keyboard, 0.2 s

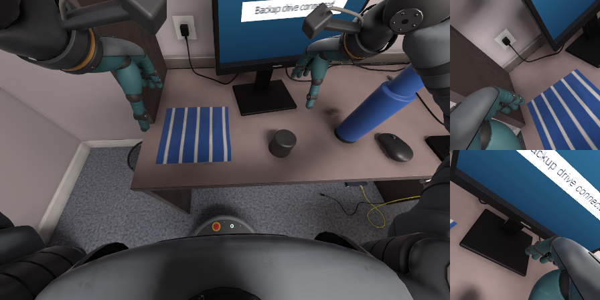R 199 256 329, 0 100 0, -4 0 100, 96, tips 15 -12 123, 21 106 124, 4 106 125, -13 107 122, -28 104 102. L -149 213 231, 0 100 0, 4 0 -100, 96, tips 15 12 123, 21 -106 124, 4 -106 125, -13 -107 122, -28 -104 102. Camera 444, 0 87 49, 100 0 0

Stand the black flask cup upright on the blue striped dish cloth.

-
